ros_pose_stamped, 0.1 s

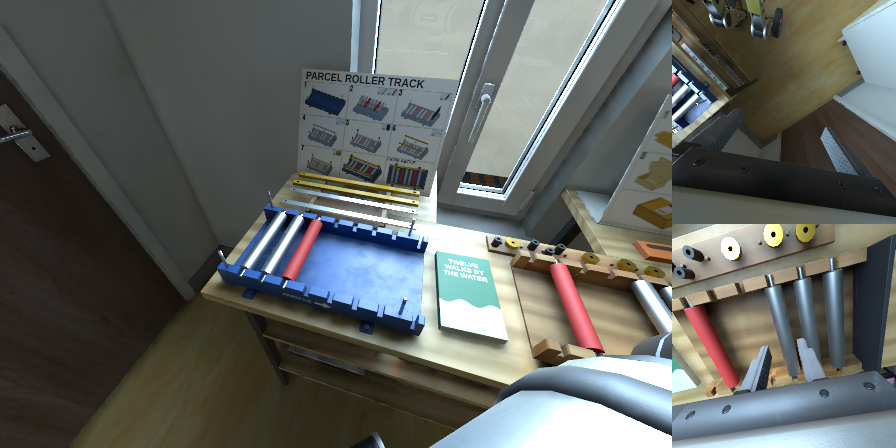R 74 -622 106, 0 0 -100, -65 -76 0, 37. L 360 330 340, 0 0 -100, 0 100 0, 110. Base. Head -23 44. Camera 116 -32 450, 67 -28 -69, -39 -92 0
right_pose: {position: {x: 0.0741, y: -0.6221, z: 0.1062}, orientation: {x: -0.939, y: 0.344, z: 0.000, w: 0.001}}
right_gripper: {position: 0.0371}
left_pose: {position: {x: 0.3601, y: 0.3296, z: 0.3401}, orientation: {x: 0.000, y: 1.000, z: 0.000, w: 0.000}}
left_gripper: {position: 0.1100}
base: {forward: 0.0000, left: 0.0000, turn_left: 0.000}
head: {pan: -0.400, tilt: 0.760}

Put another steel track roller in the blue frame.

right_pose: {position: {x: 0.0741, y: -0.6221, z: 0.0962}, orientation: {x: -0.939, y: 0.344, z: 0.000, w: 0.001}}
head: {pan: -0.399, tilt: 0.760}
